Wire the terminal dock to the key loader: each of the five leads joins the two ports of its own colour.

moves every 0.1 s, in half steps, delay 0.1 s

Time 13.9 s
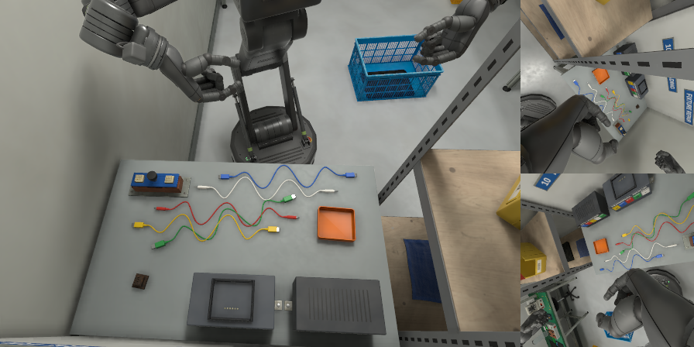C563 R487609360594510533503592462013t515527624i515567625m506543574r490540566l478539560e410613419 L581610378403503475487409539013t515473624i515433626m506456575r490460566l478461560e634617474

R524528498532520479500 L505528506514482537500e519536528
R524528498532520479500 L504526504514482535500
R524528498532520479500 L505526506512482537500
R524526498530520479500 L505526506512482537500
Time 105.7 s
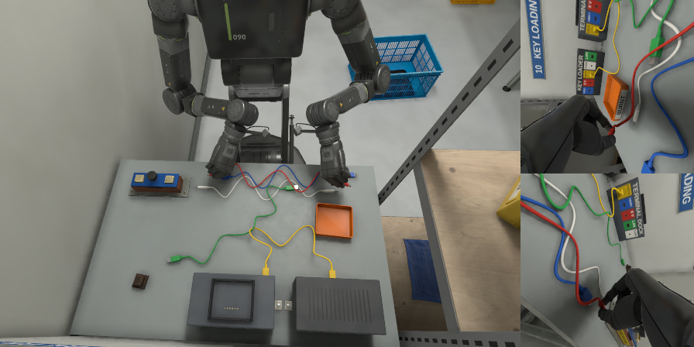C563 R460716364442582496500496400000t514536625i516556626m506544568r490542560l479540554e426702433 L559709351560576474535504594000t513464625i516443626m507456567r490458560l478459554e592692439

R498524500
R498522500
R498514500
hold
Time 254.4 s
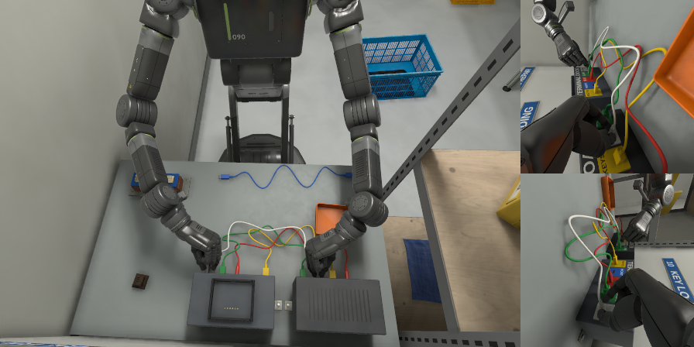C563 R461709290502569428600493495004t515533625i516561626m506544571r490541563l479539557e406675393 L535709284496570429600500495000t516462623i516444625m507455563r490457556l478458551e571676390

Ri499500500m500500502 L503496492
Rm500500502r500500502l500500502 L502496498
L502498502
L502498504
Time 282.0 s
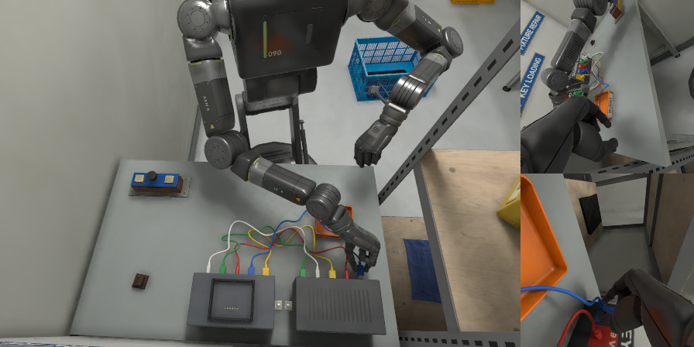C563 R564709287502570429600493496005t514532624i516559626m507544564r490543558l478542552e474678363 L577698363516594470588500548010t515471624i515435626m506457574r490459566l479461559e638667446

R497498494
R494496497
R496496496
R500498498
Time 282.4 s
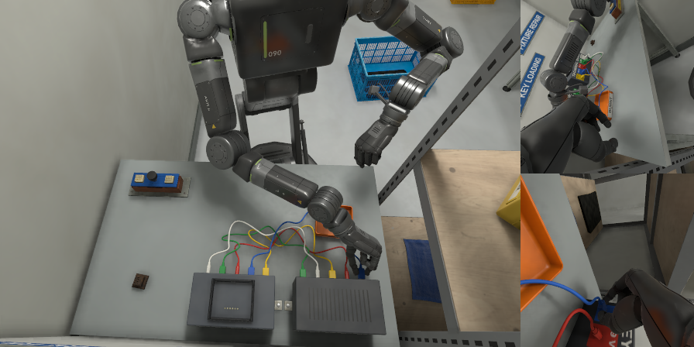C563 R564709286501570429600493494005t514532624i516559626m507544564r490543558l478542552e474677362 L577698363516594470588500548010t515471624i515435626m506457574r490459566l479461559e638667446

R502500498
R500500496
R497498494
Rt500508498i502490497m500500501l501499501
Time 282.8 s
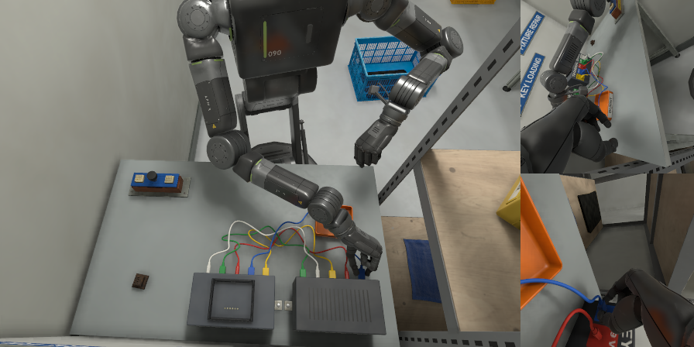C563 R564709285501570429600493494005t515532624i516559626m507544564r490543558l478542552e475677362 L577698363516594470588500548010t515471624i515435626m506457574r490459566l479461559e638667446

R495498494t499509497i502489496m500501500r500500499l501500500
Rt499511497i502487495m500501499
Rt499513496i502486495l500501499
Rt499514496i502486495r499500499
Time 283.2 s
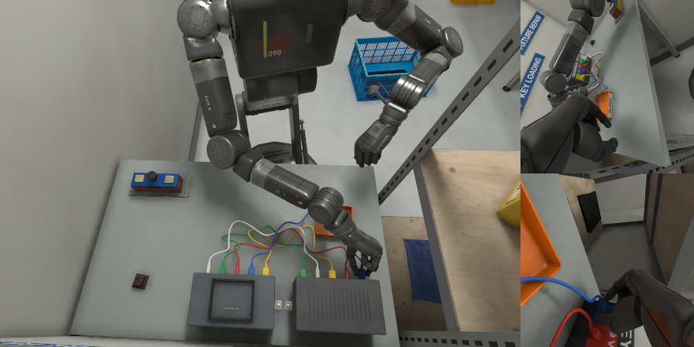C563 R564709285501570429600493495005t515531624i516558626m507545564r490543557l479542552e475677362 L577698363516594470587500548010t515471624i515435626m506457574r490459566l479461559e638667446

Rt500516495i503484494m500500499l500500499
hold
R496500498i502484494r500501499
hold
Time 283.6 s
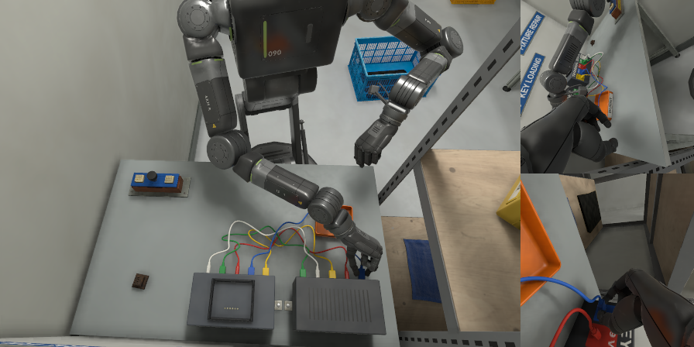C563 R564709285501570429600493494005t515532624i517558626m507545563r489543557l478542551e475677362 L577698363516594470588500548010t515471624i515435626m506457574r490459566l479461559e638667446

R496502498
hold
hold
R494498499
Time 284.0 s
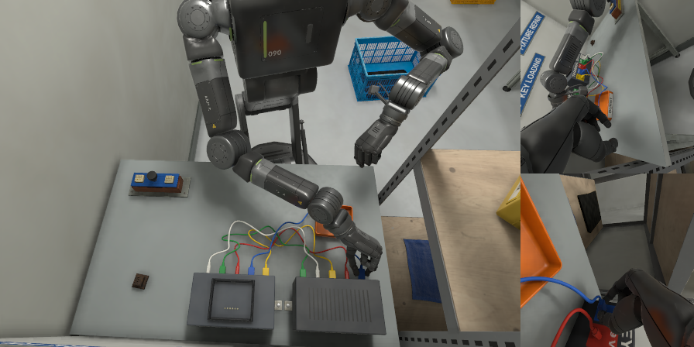C563 R564709285501570429600493494005t514532624i516558626m507545563r490543556l478542551e475677362 L577698363516594470588500548010t515471624i515435626m506457574r490459566l479461559e638667446

hold
R494496497
R498496496
R500494498
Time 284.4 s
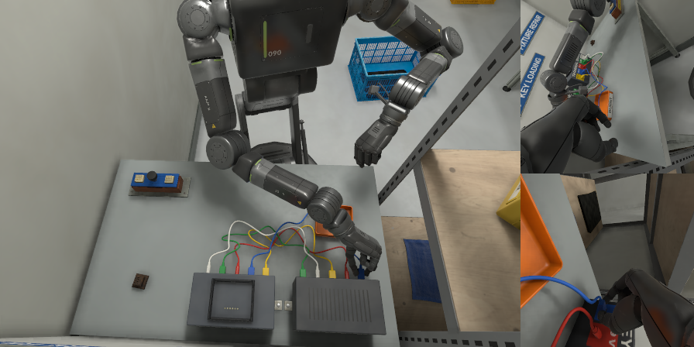C563 R564709285501570429600493494005t514532624i516558626m507545563r490543556l478542551e475677362 L577698363516594470588500548010t515471624i515435626m506457574r490459566l479461559e638667446

R502496498
R502498498
R500502498
hold
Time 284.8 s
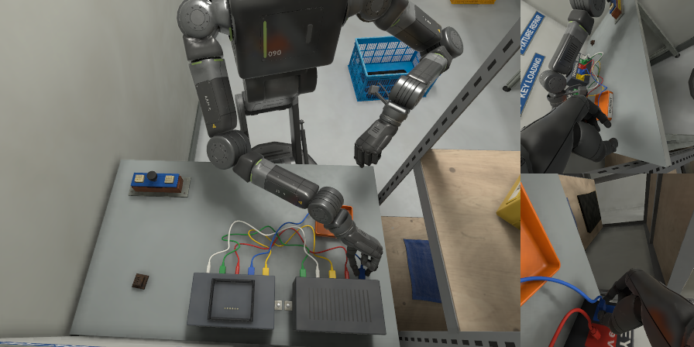C563 R564709285501570429600493494005t514532624i516558626m507545563r490543556l478542551e475677362 L577698363516594470588500548010t515471624i515435626m506457574r490459566l479461559e638667446

R496502498
R494502499t500515496
R494500499
R496498496
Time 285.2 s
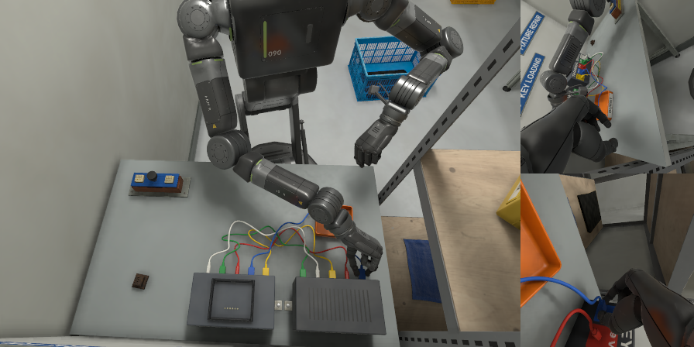C563 R564709285501570429600493494005t513532624i516558626m507545563r490543556l478542551e475677362 L577698363516594470588500548010t515471624i515435626m506457574r490459566l479461559e638667446

hold
hold
R496498496
hold
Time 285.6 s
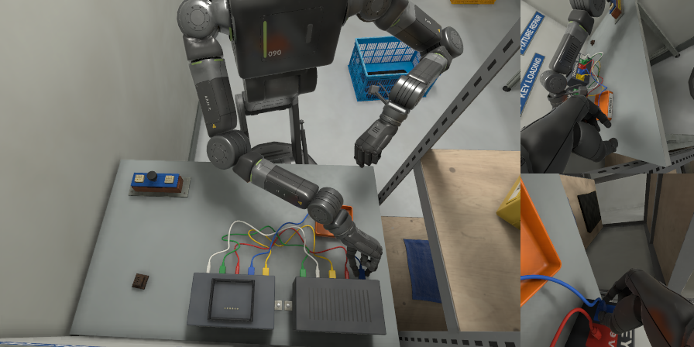C563 R564709285501570429600493495005t513531624i516558626m507545563r490543556l478542551e475677362 L577698363516594470588500548010t515471624i515435626m506457574r490459566l479461559e638667446

hold
Rt502520493i503480492
R497500494t503521493
R497500492i504479492
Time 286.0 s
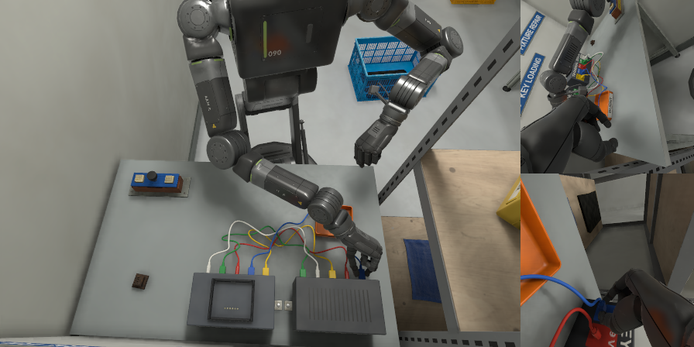C563 R564709285501570429600493495005t513532624i516558626m507545563r490543556l478542551e475677362 L577698363516594470588500548010t515471624i515435626m506457574r490459566l479461559e638667446

Ri504479491
R495498492
hold
hold
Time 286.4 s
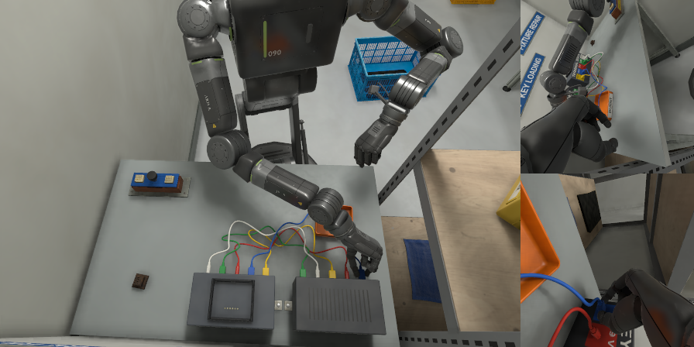C563 R564709284501571429600492494004t514531625i519557626m507545563r490543556l478542551e475676362 L577698363516594470588500548010t515471624i515435626m506457574r490459566l479461559e638667446

hold
R496500498500500496500i500481492
R496500502499502494500
R494502503499504488500t501520493i501482492
R494502503500506484500
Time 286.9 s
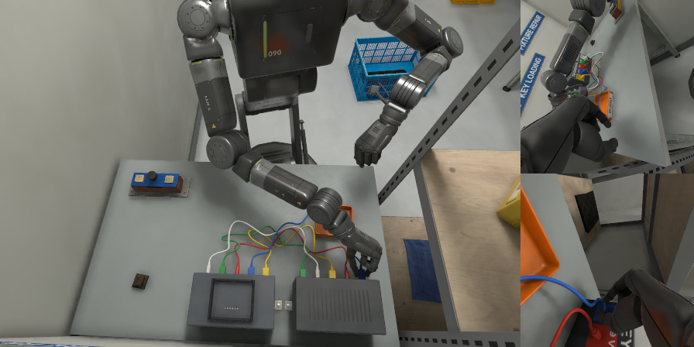C563 R564709285503570429599489493005t513532624i516557626m507545563r490543556l478542551e474678363 L577698363516594470588500548010t515471624i515435626m506457574r490459566l479461559e638667446

R496500502501504486500t503514496i502487495
R496498502499502494500t504515496i503485495
Rt505510498i502490497
Rt504509498i502491497
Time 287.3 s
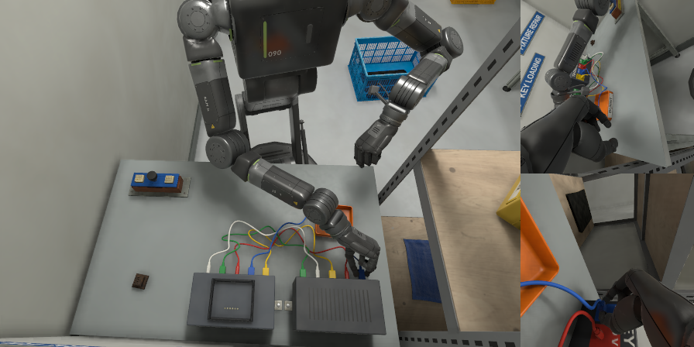C563 R564709285506570429598483492005t512532624i517558626m507545563r490543556l478542551e474680365 L577698363516594470588500548010t515471624i515435626m506457574r490459566l479461559e638667446

Ri501491497
hold
hold
hold
R498498502
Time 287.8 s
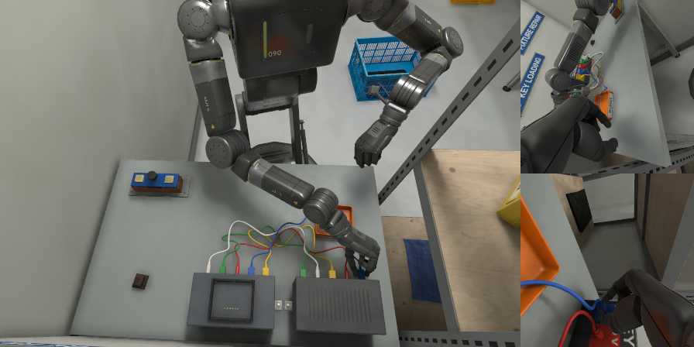C563 R564709285506570429598483492005t513531625i517558626m507545563r490543556l478542551e474680365 L577698363516594470588500548010t515471624i515435626m506457574r490459566l479461559e638667446

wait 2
R499498506
R499498508500502498500
R499498510500506498500t505510498i501490497r500499500
R501498510500508496500t505512497i501488496
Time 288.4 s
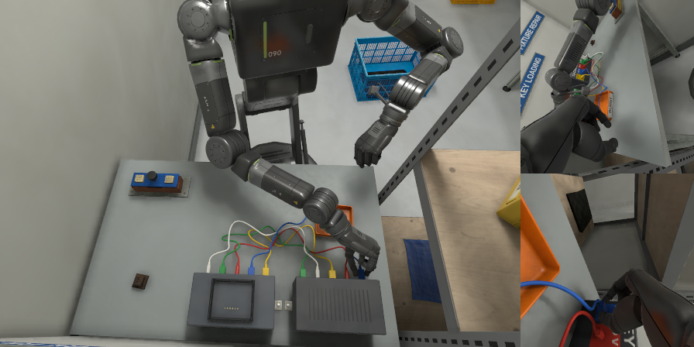C563 R564709285505570429598483491005t512531625i517558626m507545563r490543556l478542551e474681366 L577698363516594470588500548010t515471624i515435626m506457574r490459566l479461559e638667446

R501496508500506496500t506514496i502486495
R498496504t503512496i501489496r500501500
Rt502510497i501491497
hold
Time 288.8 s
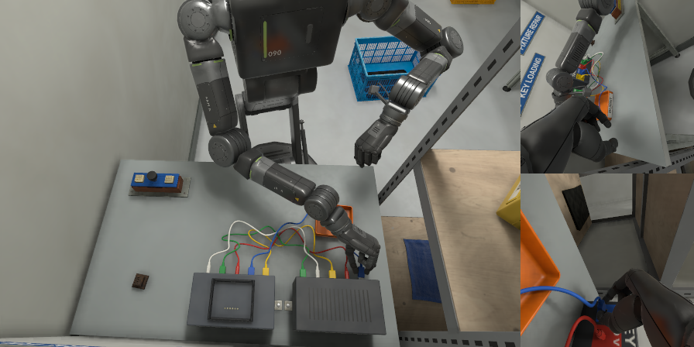C563 R564709286504570428597481488005t515531625i516558626m507545563r490543556l478542551e475682367 L577698363516594470588500548010t515471624i515435626m506457574r490459566l479461559e638667446

hold
Rt501510497
hold
R500496500
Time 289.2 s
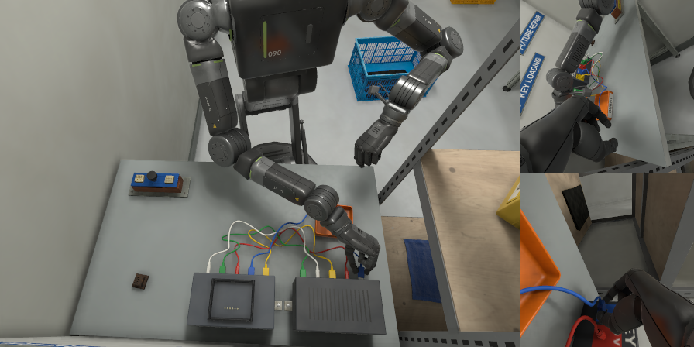C563 R564709286504570428597481487006t515531625i516558626m507545563r490543556l478542551e475682367 L577698363516594470588500548010t515471624i515435626m506457574r490459566l479461559e638667446

hold
hold
hold
R498496498500498504500
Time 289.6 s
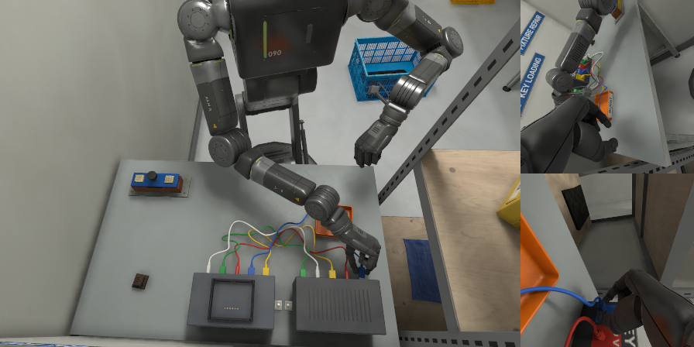C563 R564709286504570428597481488006t515531624i516558626m507545563r490543556l478542551e475682367 L577698363516594470588500548010t515471624i515435626m506457574r490459566l479461559e638667446

R498494496501496508500
R497494494t500510498m500500501r500499500l500500501
hold
R498498498
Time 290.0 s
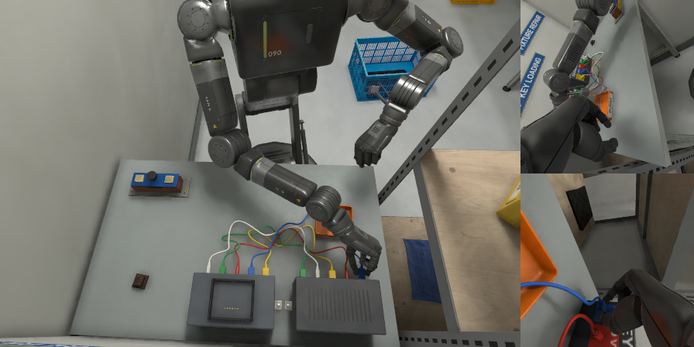C563 R564709285503570429598485489006t514531625i516558626m507545564r490543556l478542551e475680365 L577698363516594470588500548010t515471624i515435626m506457574r490459566l479461559e638667446

R498498498
hold
R496500496
Rt501511497i502489497
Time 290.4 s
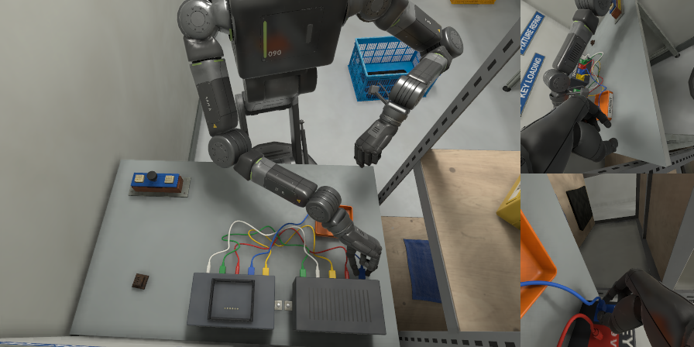C563 R564709285503570429598485489006t514531625i516558626m507545564r490542557l478542552e475680365 L577698363516594470588500548010t515471624i515435626m506457574r490459566l479461559e638667446

R498498496t501513496i502487495m500500499r500501500l501500499
R498498496t501515496i503485495r500501499
R497498494t501516495i503484494
Rt501518494i503483493
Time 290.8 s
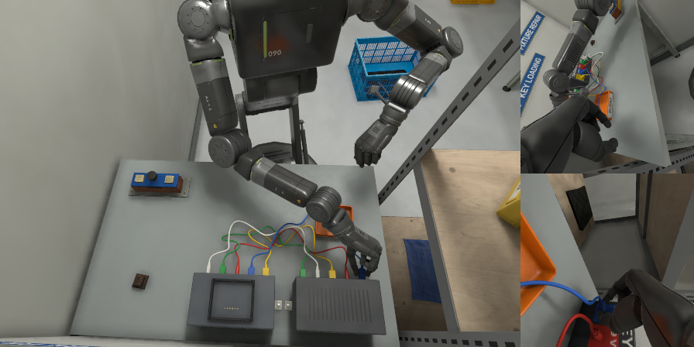C563 R564709285503570429598485489005t515531625i517558626m507545563r490543556l478542551e475680365 L577698363516594470588500548010t515471624i515435626m506457574r490459566l479461559e638667446

Rt501519494i502482493
hold
hold
R496500500500498500500
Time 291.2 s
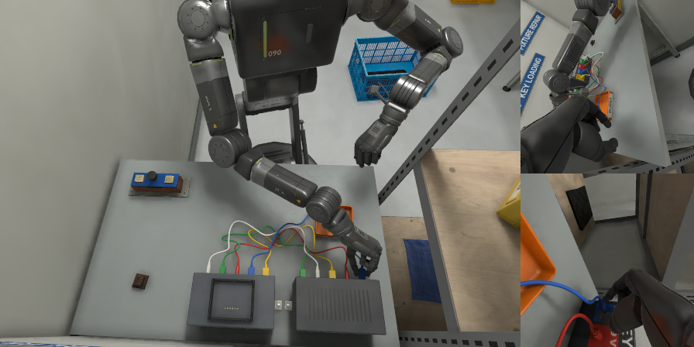C563 R564708285503570429598485489005t515532624i517558626m507545563r490543556l478542551e475680365 L577698363516594470588500548010t515471624i515435626m506457574r490459566l479461559e638667446

R496500502
R496500504500496500500
R496500504500496500500t501516495i502484494
Rt501510497i501489496
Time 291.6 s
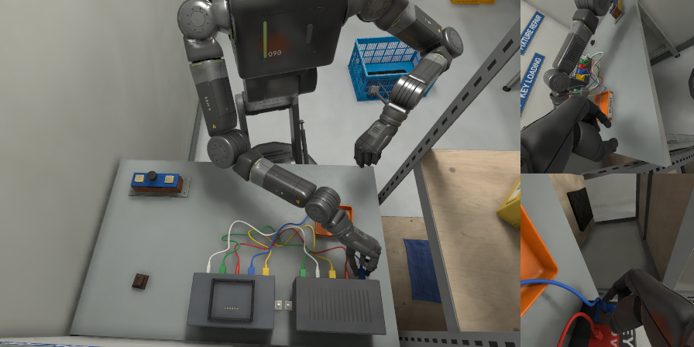C563 R564709285504570429598485491005t513532624i516558626m507545563r490543556l478542551e474680365 L577698363516594470588500548010t515471624i515435626m506457574r490459566l479461559e638667446

R498498502500498500500t502509498i501491497
R498496502
Rr500500501l500500501
Rm500500501
